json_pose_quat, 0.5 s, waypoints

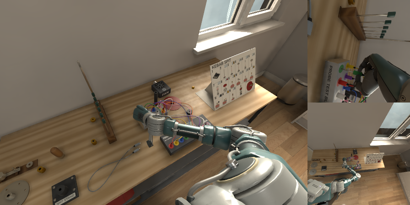R 552 -236 107, 54 -55 -64, 71 70 -1, 2, tips 18 34 106, 19 56 108, 6 45 63, -10 43 55, -22 42 51. Base. Camera 120 -44 740, 57 -33 -76, -51 -86 0
{"arm": {"position": [0.552, -0.236, 0.107], "rotation": [0.391, 0.346, 0.836, -0.167], "gripper": 0.002, "thumb": [0.018, 0.034, 0.106], "index": [0.019, 0.056, 0.108], "middle": [0.006, 0.045, 0.063], "ring": [-0.010, 0.043, 0.055], "little": [-0.022, 0.042, 0.051]}, "base": [0.000, 0.000, 0.000]}

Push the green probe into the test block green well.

{"arm": {"position": [0.551, -0.236, 0.101], "rotation": [0.388, 0.352, 0.836, -0.166], "gripper": 0.000, "thumb": [0.019, 0.043, 0.102], "index": [0.020, 0.048, 0.103], "ring": [-0.010, 0.044, 0.055], "little": [-0.021, 0.041, 0.051]}}
